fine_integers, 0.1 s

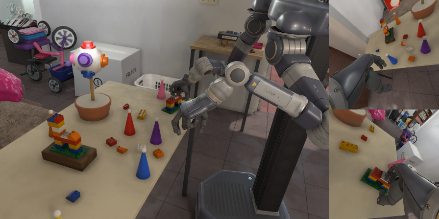R 425 -99 815, 1 0 -100, 83 -56 1, 25, tips 16 19 107, 17 73 106, 6 44 74, -10 40 63, -22 39 59. L 373 391 952, 0 0 -100, -98 -17 0, 56, tips 15 -11 124, 24 -82 125, 7 -82 126, -10 -40 66, -22 -39 60. Base. Camera 407 1106 1422, 6 -87 -49, -99 -10 5
42509,-9868,81520,27682,14786,76,2477,1644,1874,10670,1687,7343,10641,601,4358,7371,-969,4025,6287,-2161,3932,5893,37272,39070,95234,24062,-20176,79,5582,1459,-1121,12425,2385,-8214,12538,657,-8191,12567,-1013,-4043,6554,-2180,-3867,5974,0,0,0

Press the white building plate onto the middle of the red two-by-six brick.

42333,-9758,80108,27714,14842,-13,2524,1640,1784,10708,1665,7389,10703,602,4338,7343,-969,4025,6487,-2086,3866,5948,37238,39103,95193,24062,-20176,74,5587,1466,-1130,12427,2383,-8233,12539,656,-8185,12571,-1020,-4044,6511,-2154,-3865,5978,-2,-4,1
